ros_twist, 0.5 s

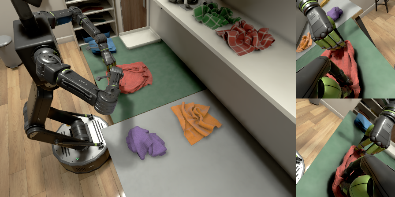R 340 -107 860, -1 2 -100, 7 100 1, 0, tips 18 48 121, 21 63 125, 4 52 126, -13 53 122, -27 54 109. L 362 46 859, 0 -1 -100, -9 100 -1, 0, tips 12 -41 124, 22 -51 126, 4 -58 125, -13 -47 122, -27 -49 109. Base. Camera 151 -1047 1803, 28 59 -76, 90 -43 0

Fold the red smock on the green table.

right_twist: {linear: {x: -0.033, y: -0.007, z: 0.009}, angular: {x: -0.02, y: -0.43, z: 0.03}}
right_gripper: {position: 0.000}
right_thumb: {thumb_x: 0.000, thumb_y: 0.000, thumb_z: 0.000}
right_index: {index_x: 0.000, index_y: 0.000, index_z: 0.000}
right_middle: {middle_x: 0.000, middle_y: 0.000, middle_z: 0.000}
right_ring: {ring_x: 0.000, ring_y: 0.000, ring_z: 0.000}
right_little: {little_x: 0.000, little_y: 0.000, little_z: 0.000}
left_twist: {linear: {x: -0.050, y: 0.002, z: 0.010}, angular: {x: 0.02, y: -0.40, z: -0.08}}
left_gripper: {position: 0.000}
left_thumb: {thumb_x: 0.000, thumb_y: 0.000, thumb_z: 0.000}
left_index: {index_x: 0.000, index_y: 0.000, index_z: 0.000}
left_middle: {middle_x: 0.000, middle_y: 0.000, middle_z: 0.000}
left_ring: {ring_x: 0.000, ring_y: 0.000, ring_z: 0.000}
left_little: {little_x: 0.000, little_y: 0.000, little_z: 0.000}
cmd_vel: {linear: {x: 0.000, y: 0.000}, angular: {z: 0.000}}
